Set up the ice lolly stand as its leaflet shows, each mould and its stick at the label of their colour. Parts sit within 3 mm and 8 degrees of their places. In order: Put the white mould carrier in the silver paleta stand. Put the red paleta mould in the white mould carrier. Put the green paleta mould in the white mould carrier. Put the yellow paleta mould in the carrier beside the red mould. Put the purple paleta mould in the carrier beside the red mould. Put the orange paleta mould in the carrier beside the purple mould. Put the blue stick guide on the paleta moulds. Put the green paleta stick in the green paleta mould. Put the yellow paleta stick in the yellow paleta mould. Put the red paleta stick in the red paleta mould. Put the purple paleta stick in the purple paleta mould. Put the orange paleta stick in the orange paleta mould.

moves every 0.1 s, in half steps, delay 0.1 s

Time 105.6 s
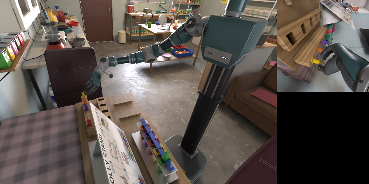C534 R426634443427560467540499408024t515527624i524566625m506566625r490540566l479539559e528589501

R488512491
hold
hold
hold
hold
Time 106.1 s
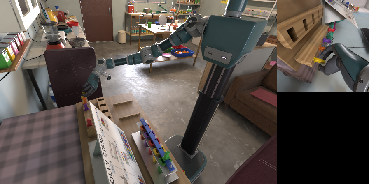C534 R423637442427560468540500408024t515527624i524566625m506566625r490540566l479539559e525588495

Rt500502500i499498500m499498500
Rt500504500i499496499m499496499
Rt500504500i499496499
Rt501505500i499496499m499496499
Rt501505500i499496499m499496499
Rt501505499i499496499m499496498
Rt501506499i500496499m500496499
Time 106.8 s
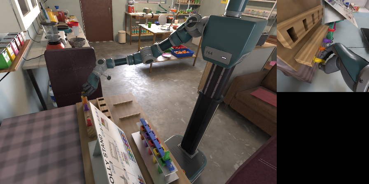C534 R423637442427560468540500408012t515533624i522560624m504561624r490540566l479539559e525588495

Rt501507498m500496498
Rt500507498i500496498
Rt499507498i500497499
hold
hold
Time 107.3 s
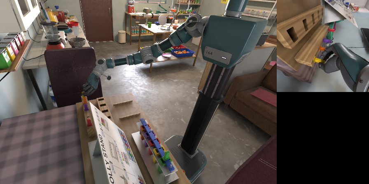C534 R423637442427560468540500408008t515535624i522559623m504559623r490540566l479539559e525588495

Rt500507498
hold
R504496500
hold
hold
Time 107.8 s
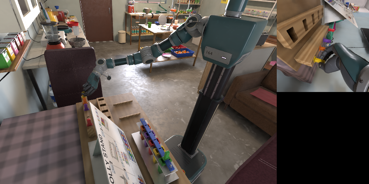C534 R423637442427560468540500408009t515535624i522559624m504559623r490540566l479539559e525588495

hold
R504472500
R504444500
R504414501500500500500
R506400500
R514390492
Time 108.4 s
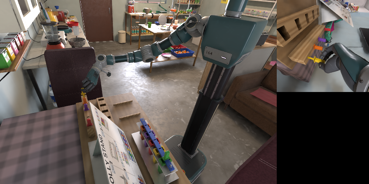C534 R423627442427560468540500408009t515535624i522559624m504559623r490540566l479539559e525587500

R524392481e495466541
R546412462
R570436443
R586462430
R589476426500500500500
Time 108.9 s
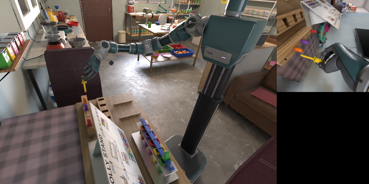C534 R432604435427560468540500408008t515535624i522559624m504559623r490540566l479539559e526580511

R590488425
R591492423
R591496423
R591496423
R591498423
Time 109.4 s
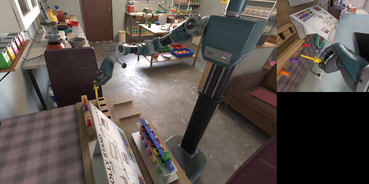C534 R454600415427560468540500408008t515535624i522559624m504559623r490540566l479539559e530582513

R591498423
R590498425e517546453
R590498425
R591498423
R591496423
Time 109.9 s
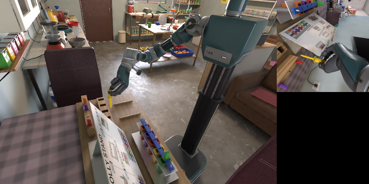C534 R477600396427560468540500408008t515535624i522559624m504559623r490540566l479539559e533593503

R590498425e525548426
R590498425
R590498425
R590496425
R590498425500502500500
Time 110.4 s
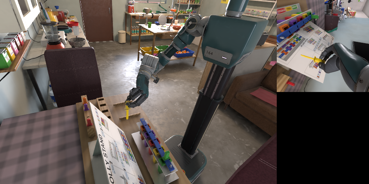C534 R499600376427560468540500409008t515535624i522559624m504559623r490540566l479539559e540604484

R591498423e547528415
R591498423e544522416
R590500425e518504430
R587506428e485488443
R578514435e472478453
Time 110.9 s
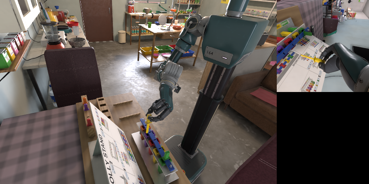C534 R522599356427560468540500408008t515535624i522559624m504559623r490540566l479539559e549610463

R555526454e488490470
R533532474e506502489
R517524489
R508510496
hold
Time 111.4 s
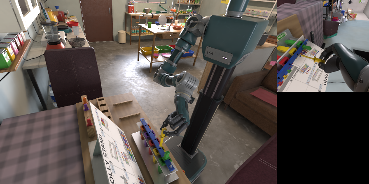C534 R534605346427560469540500408008t515535624i522559624m504559623r490540566l479539559e547608456

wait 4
R502500501
hold
hold
hold
R503504497504502501500
R504508495506506500500
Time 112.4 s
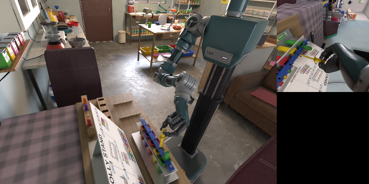C534 R534606346427560468540500408008t515535624i522559624m504559623r490540566l479539559e547608456

R504510495
R503512499
R504516501
R504516501
R504510500
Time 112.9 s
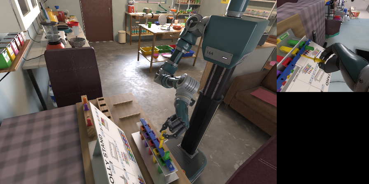C534 R534609345426561472537503407008t515535624i522559624m504559623r490540566l479539559e548608455

R503504499
hold
hold
R502512501
R502526501
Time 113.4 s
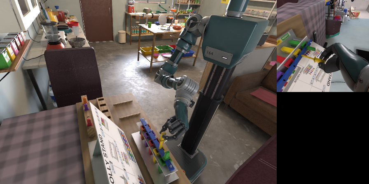C534 R534610345426561472537502407008t515535624i522559624m504559623r490540566l479539559e549609456

R502542501
R503550499
R503550499
R503542499
R504532500
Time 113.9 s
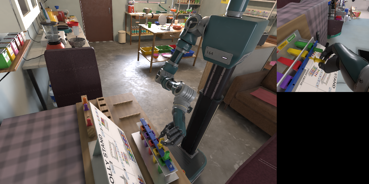C534 R534620345426561472537503407008t515535624i522559624m504559623r490540566l479539559e551610459

R504522501
R502510501
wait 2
Rt500503499i500499499m500499499
Rt501500500i500499500m500499500
Rt500499500i500501500m500501500
Rt500498500i500502500m500502500
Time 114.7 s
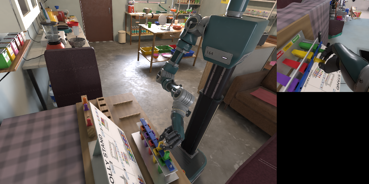C534 R534625346426561472537503407010t515534624i522559624m504559623r490540566l479539559e552611461

Ri500502500
hold
R514490503i500499500
R531476509i500498500
R549458523t500497500i500500501m501501501
